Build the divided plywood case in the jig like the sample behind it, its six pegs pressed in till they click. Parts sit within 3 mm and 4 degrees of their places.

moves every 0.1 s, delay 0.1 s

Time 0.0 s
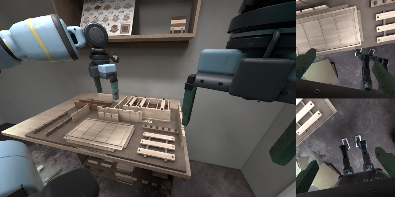C525 R533531282500600500580500441110e589503235 L458540349500600500581500441110e396503306 E537526

hold
R500497500e500503504 L500496500
R499489499e499505510 L499488499e499488497
R499480499501500499500e497500511 L499479499501500499500e499478495
R499474499e495492508 L499475499e500472494
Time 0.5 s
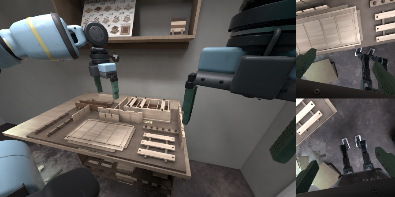C526 R534531282501600500580500441110e589507238 L459539349500600500580500441110e397504306 E537526

R500474499e495485502 L500474499e502471495
R500477500e496481498 L500477500e502473496
R501484501e498483496 L501484501e502475498
R502495502499500501500e501490497 L501495502499500501500e502482500
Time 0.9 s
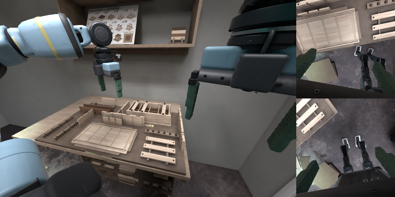C525 R537531286501600501580500440110e590512243 L461540353501600501580500441110e400503308 E537526

R502502502 L501502502
hold
L500500500
hold
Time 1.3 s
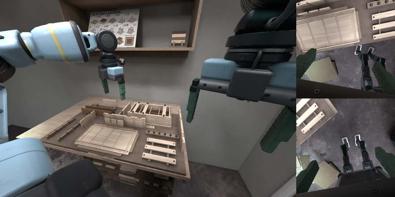C525 R538535288500600500580500440110e591514244 L463544356500600500580500441110e402502310 E537526

hold
B500501501
B501503502
B502507505
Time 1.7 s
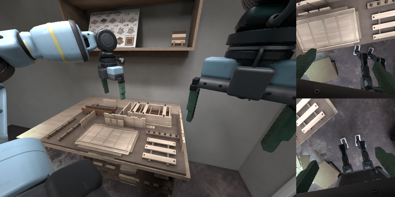C525 R538534288500600500580500440110e591513244 L463543356500600500580500441110e402502310 E537526

R499500501 B503511507
B504515510
B505518512
B506520514
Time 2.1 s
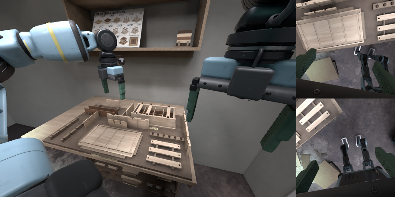C525 R538534288500600500580500440110e592513243 L463543355500600500580500441110e403502309 E537526

B507523516
B507526518
B508529520
B508531522
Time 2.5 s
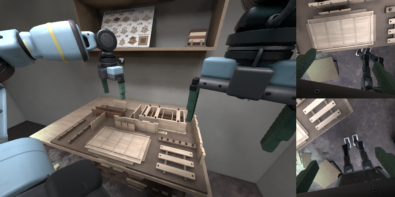C525 R538534288500600500580500440110e592514242 L463543355500600500580500441110e404502309 E537526

B509533523
B509535524
B510536525
B510537526
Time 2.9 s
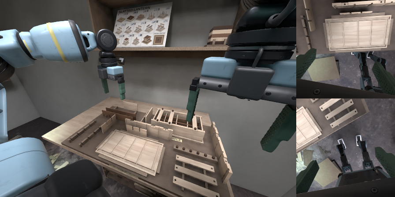C525 R538534288500600500580500440110e593513242 L463543355500600500580500441110e404502309 E537526

B510538526
B510539526
B510539527
B510538527
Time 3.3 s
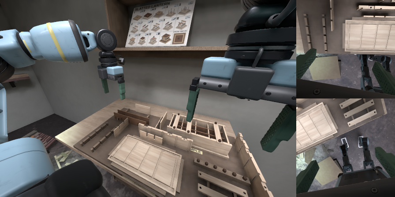C525 R538534288500600500580500440110e593513241 L463543355500600500580500441110e404502309 E537526

B510538526
B510537525
B510536525
B509534524
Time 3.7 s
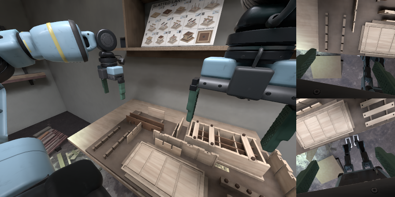C525 R538534288500600500580500440110e593513241 L463543355500600500580500441110e404502309 E537526

B509532522
B508530521
B508528520
B507526518
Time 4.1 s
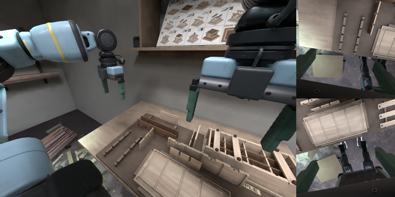C525 R538534288500600500580500440110e592513242 L463543355500600500580500441110e404502309 E537526

B506523515
B505520513
B505517511
B504513509
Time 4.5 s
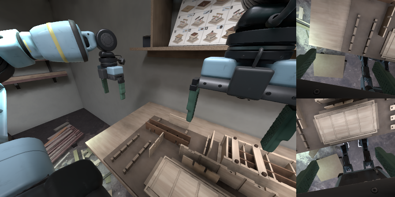C525 R538534288500600500580500440110e592513243 L463543355500600500580500441110e403502309 E537526

B503509507
B502506505
hold
hold
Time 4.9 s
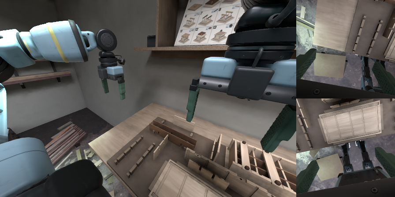C525 R538534288500600500580500440110e591513244 L463543355500600500580500441110e402502309 E537526

hold
R505502497500500500460
R510505494500500500460e511497490
R518508488500500500460e521494479
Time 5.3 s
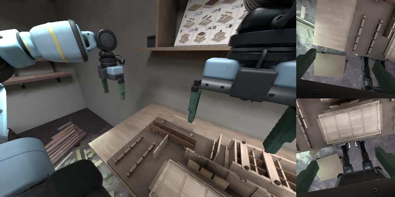C525 R540535287500600500580500441103e592514244 L463543355500600500580500441110e402502310 E537526

R525511483500500500460e526491471
R534515478500500500460e531490461
R539518474500501500467e533491453
R542518472e531493449
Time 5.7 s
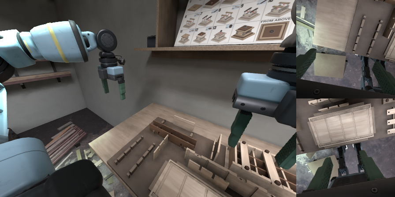C525 R552541279501600500580499440046e603510231 L463543356500600500580500441110e402502310 E537526

R542518472e529502453
R542519472e529515459
R543520473e527520460
R543519473
